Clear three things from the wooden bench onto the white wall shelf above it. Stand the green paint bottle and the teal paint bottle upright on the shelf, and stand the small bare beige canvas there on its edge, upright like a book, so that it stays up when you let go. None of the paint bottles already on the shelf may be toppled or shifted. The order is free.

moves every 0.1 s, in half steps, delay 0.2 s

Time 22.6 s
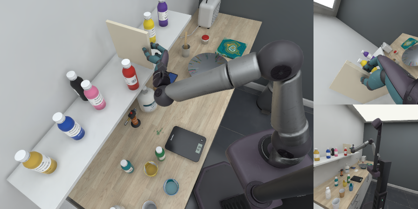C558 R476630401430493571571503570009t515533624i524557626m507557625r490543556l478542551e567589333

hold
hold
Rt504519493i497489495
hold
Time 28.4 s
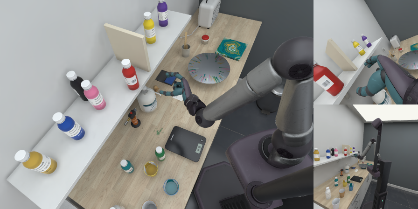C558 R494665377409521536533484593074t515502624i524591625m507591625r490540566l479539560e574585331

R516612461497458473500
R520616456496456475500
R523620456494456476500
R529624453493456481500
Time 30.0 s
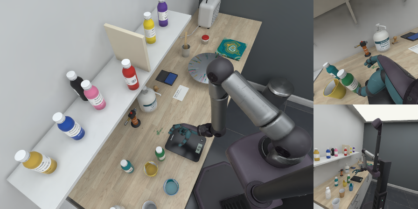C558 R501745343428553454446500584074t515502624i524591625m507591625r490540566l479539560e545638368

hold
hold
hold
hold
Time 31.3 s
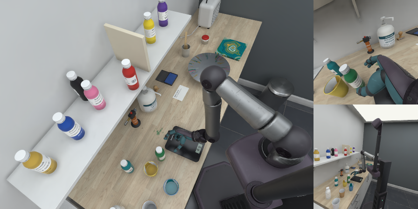C558 R495751338429553453445500584074t515502624i524591625m507591625r490540566l479539560e541643366

R440544456
R444544458e461546462
R454536464e470536470
R467526473e476526473
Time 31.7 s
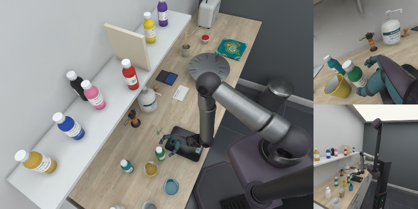C558 R486757333429553453445500583074t515502624i524591625m507591625r490540566l479539560e536650362

R482514484e488516486
hold
R500500497
hold
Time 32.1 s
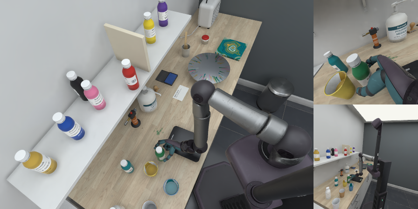C558 R479762328429553453445500583074t515502624i524591625m507591625r490540566l479539560e532655358

hold
Rt500507500i500495500m500495500
hold
Rm500495500
Rt500505500i500495500m500495500
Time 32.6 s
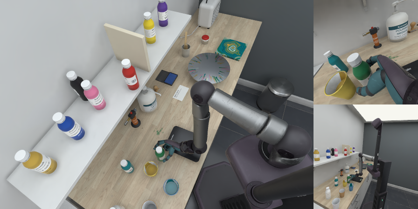C558 R479762328429553453445500584069t515505624i524589625m507589625r490540566l479539560e532655358

Rt500505500i500495500m500495500
Rt500505500i500495500m500495500
Rt500504500i500495500m500495500
Rt500504500i500495500m500495500
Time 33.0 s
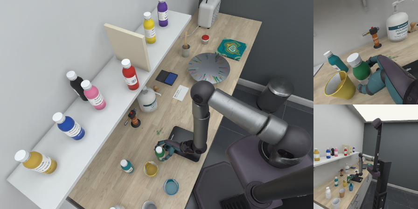C558 R479762328429553453445500584056t515512624i524583625m507583625r490540566l479539560e532655358

Rt500504500i500495500m499500500
Rt500499500i500495500m500501500
Ri500495500
Rt500506500i500497500m500496500
Rt501519498i499493499m500491498r500500497l500501498
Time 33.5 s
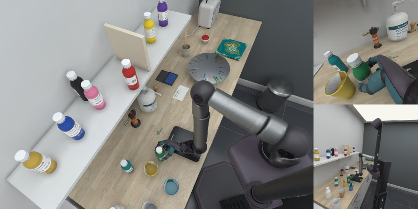C558 R479762328429553453445500584050t515514624i524577626m506581625r490540566l479539560e532655358

Rt502529494i499489498m499486497l501500497
R503490500t502529493i498487497m499487496r500500497
R504474498t502530493i498484497m499484496r500500497l501500497
R510448495m500484496r500500497
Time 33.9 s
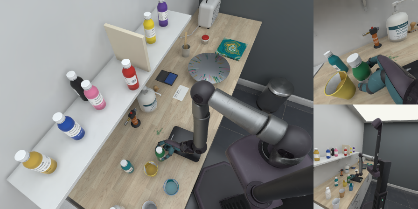C558 R479762328429553453445500584046t515516624i524576626m506578625r490540564l479539558e532655358

R519422490l500500498
R529398491500504500500r500500497l500500498
R532382497500508500500
R528372511500516500500r500501497l500501498e542374486
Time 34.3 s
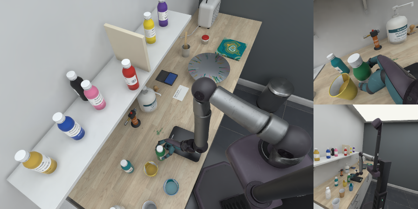C558 R480756328429553453445500584044t514517624i523575626m506578625r490540561l479539555e533649358

R517368529500522500500e553366477
R511366545501528499500
R507368555501530499500r500501499l500501499
R509370562501532499500
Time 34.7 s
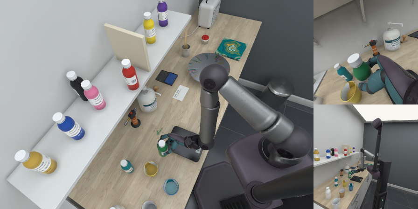C558 R484736329426553459452500588044t514517624i523575626m506578625r490541558l479540553e540629357

R512374567500530500500
R514376571500530500500r499501499l500501499
R515378576500530500500
R518380578500530500500
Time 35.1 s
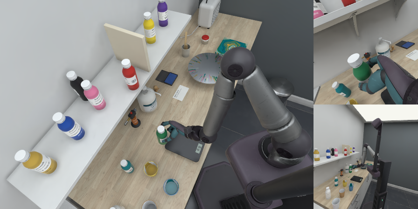C558 R485714340421554473468500595044t514517624i523575626m506578625r490541557l478541552e554606350

R520382582501528499500
R522384587501528499500
R523386588501526499500
R526388591500526500500
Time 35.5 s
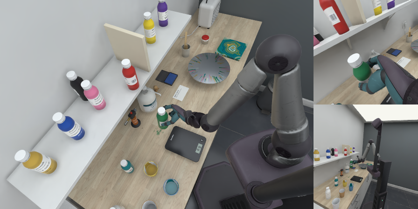C558 R487695354417555487485501599044t514517624i523575626m506578625r490542556l478542551e572589339

R528392592500526500500
R529394596500526500500
R531398597500524500500
R534400600501522499500
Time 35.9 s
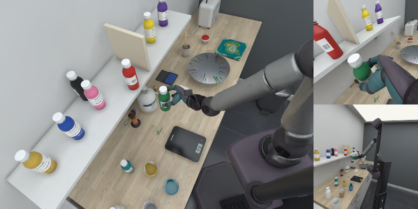C558 R491676370417555500500500600044t514517624i523575626m506578625r490542556l478542551e587581325

R535402602501522499500
R537404603501522499500t504530492r500501499
R534406603500522500500
R526410606500522500500
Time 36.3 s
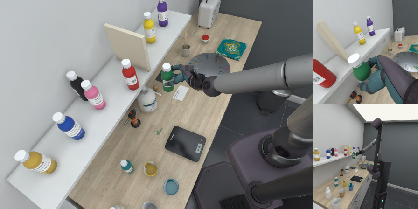C558 R496660387418556511513500599044t514517624i523575626m506578625r490542556l478542551e595578317

R507416609500520500500
R483428609501518499500
R455444604501514499500
R430462593500510500500
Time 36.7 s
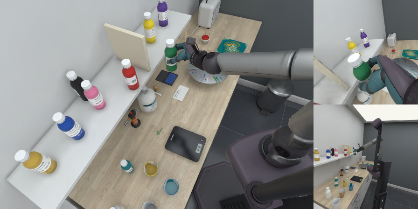C558 R501645405420556521526500597044t515517624i523575626m506578625r490543556l478542551e596578316

R411478581500506500500
R411498566
R423522547
R448538528
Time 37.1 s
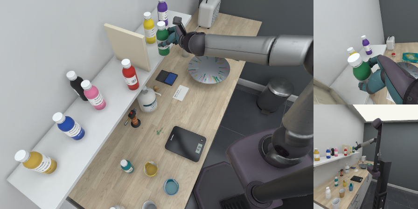C558 R490638422422557526532500595044t515517624i523575626m506578625r490543556l478542551e587581328

R472542513
R489534503
R500520500
hold
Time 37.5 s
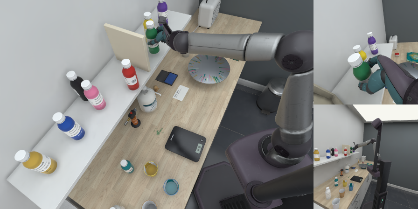C558 R479643429422557527532500595044t515517624i523575626m506578625r490543556l478542551e578586336

hold
hold
hold
hold
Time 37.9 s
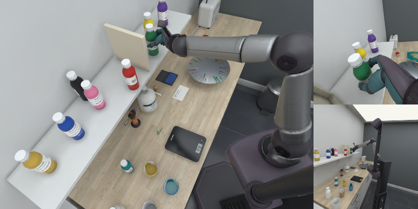C558 R479646429422557527532500595044t515517624i523575626m506578625r490543556l478542551e576587337

hold
R505496497
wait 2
R505500497
R504504498
R504508498e490502496
R504512498
R504512498
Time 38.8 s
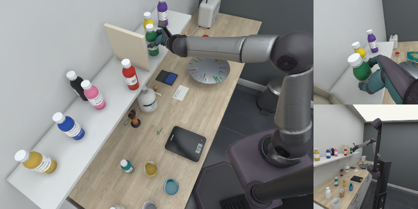C558 R479646429422557527532500595044t515517624i523575626m506578625r490543556l478542551e576587337

R503512497
R504496498
Rt501529492
hold
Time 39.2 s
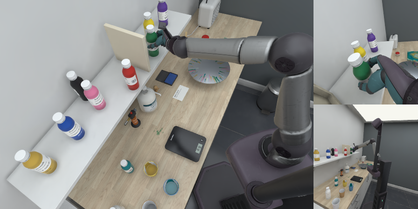C558 R479647429422556527532499595044t516517624i524575626m506578625r490543556l478542551e575587336

hold
hold
hold
R503498497t501521496i499489498m500490498
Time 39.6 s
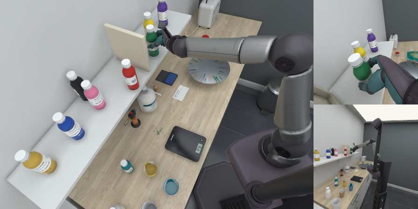C558 R479647429422557527532500595044t515517624i523575626m506578625r490543556l478542551e575587336

Rt500506499i500497499m500497499
Rt500499500i500501500m500501500
Rt500497500i500503500m500503500
Rt500495500i500506500m500505500r500500501
Rt500487500i500515500m500514500r500499502l500499501
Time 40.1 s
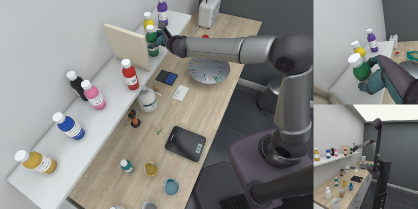C558 R479647429422557527532500595047t515515624i524576626m506579625r490543556l478542551e575587336

Rt500489500i500512500m500511500r500498506l501498505
Rt500493500i500507500m500505500r500499504l500499504
Rt500499500r500497505l501499506
Ri500499500m500498500r500498504
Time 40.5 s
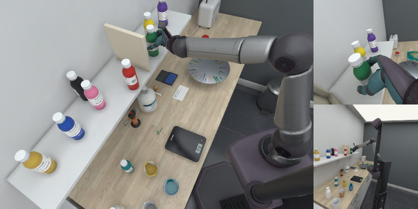C558 R479647429422557527532500595070t515505624i524589626m506591626r490542558l478541552e575587336

Rl501499503
hold
Rr500501501l500500501
Rr500501501
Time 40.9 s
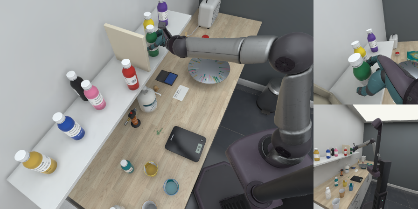C558 R479647429422557527532500595071t515504624i524589626m506590626r490539564l479539559e575587336

Rr500501501
Rr500501501
Rt500499500i500502500m500502500
R512492495r500500501
R525484490
R540470485
R556462480
R568456475
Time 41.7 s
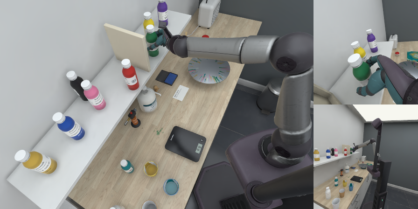C558 R480646429422557527532499595073t515503624i524591626m506592626r490540566l478539559e576586336

R582458469
R594468455
R606488442500498497500
R592520427498492493500
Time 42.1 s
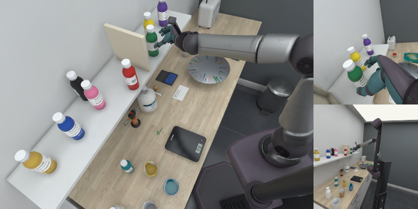C558 R490640425422557527532500595073t515503624i524591626m506592626r490540566l478539559e585582329

R565556416499486486500
R522586415498480482500
R486604417500476479500
R463610424499474477500
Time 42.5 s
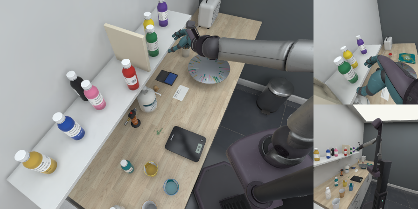C558 R505641414423559524529499596073t515503624i524591626m506592626r490540566l478539559e595578318

R452610425499472480500
R449608425498470482500
R449608425498468485500
R448606423498466487500
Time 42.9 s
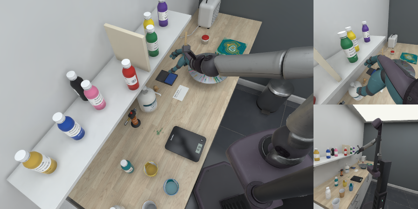C558 R500659401428568513515497599073t515503624i524591626m506592626r490540566l478539559e592579319

R445604424498464490500
R443602422497462492500
R442600421497462495500
R440598420497460497500
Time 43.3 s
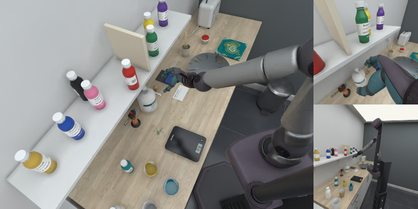C558 R491678388433574499496497600073t515503624i524591626m506592626r490540566l478539559e585582329

R438596420496458499500
R436594418496456502500
R435594417495456503500
R435592417495454506500
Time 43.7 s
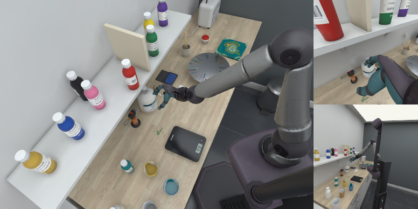C558 R481695374438576483473500596073t515503624i524591626m506592626r490540566l478539559e577590345

R433590416493454507500
R432588417491452510500
R432586417492452512500
R432586420491454513500
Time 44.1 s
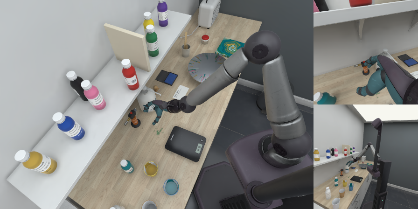C558 R469711360443574465449502586073t515503624i524591626m506592626r490540566l478539559e569606363

R432586417491456513500
R433588416492460512500
R435590414493468510500
R440590417496476507500
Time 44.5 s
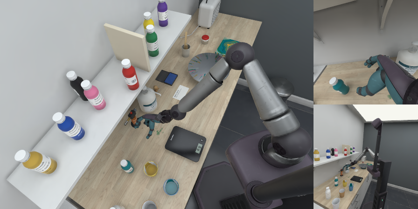C558 R457725346450568446428502569073t515503624i524591626m506592626r490540566l478539559e563631378

R448586421497486506500
R460574434499492501500
R472554448
R484534467
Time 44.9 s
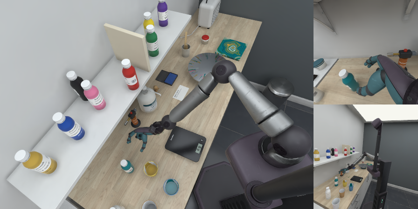C558 R446740332457564437418500557073t515503624i524591626m506592626r490540566l478539559e555655380

R493516483
hold
hold
hold
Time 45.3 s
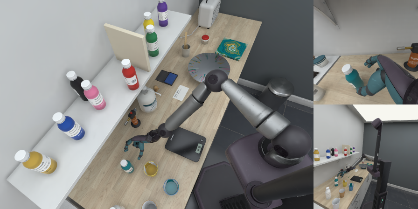C558 R442748325458564436417501555073t515503624i524591626m506592626r490540566l478539559e549662377

hold
hold
R501498499
hold
hold
R501498499
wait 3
R497508489501498501500
R489518477
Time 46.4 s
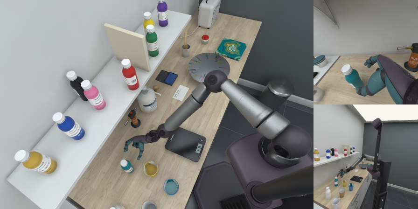C558 R441748325458564436417501556073t515503624i524591626m506592626r490540566l478539559e549663377

R477536460
R469550448501498501500
R466556442
R469552442
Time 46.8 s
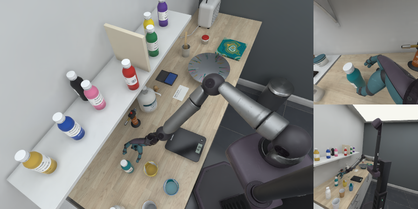C558 R439752321458564436416500555073t515503624i524591626m506592626r490540566l478539559e546665375

R475542453
R484530464
R492518479
hold
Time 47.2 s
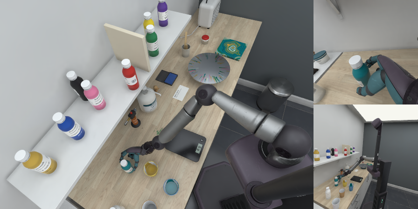C558 R433761313458564436416499554073t515503624i524591626m506592626r490540566l478539559e539674367

hold
R501498499
hold
hold
Rt500505500i500497500m500495500
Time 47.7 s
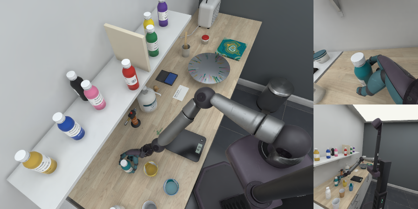C558 R432762311458564436416499554073t515503624i524591626m506592626r490540566l478539559e538677365

hold
Rm500495500
Rt500504500i500497500m500495500
Rt500504500i500497500m500495500
Rt500504500i500497500m500495500
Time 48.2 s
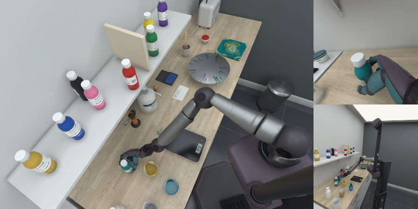C558 R432762311458564436416499554065t515508624i524588626m506587626r490540566l478539559e538677365

Rt500504500i500497500m500495500
Rt500504500i500496500m500495500
Rt500504500m500499500
Rt500504500i500496500
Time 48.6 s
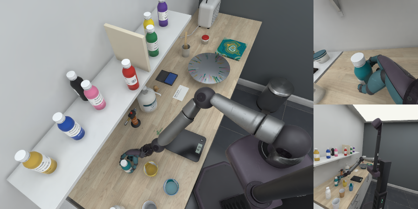C558 R432762311458564436416499554055t515512624i524585626m506581626r490540566l478539559e538677365

Rt500499500i500496500
Ri500495500
Ri500495500
Ri500495500
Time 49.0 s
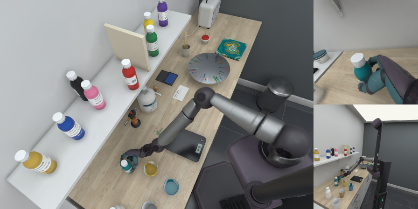C558 R432762311458564436416499554051t515514624i523580626m506581626r490540566l478539559e538677365

Ri500494500
Rt501505499i500497499m500497499
Rt501517498i499493498m500492498r500500498l501500498
Rt502527495i499488497m500487497r500500497
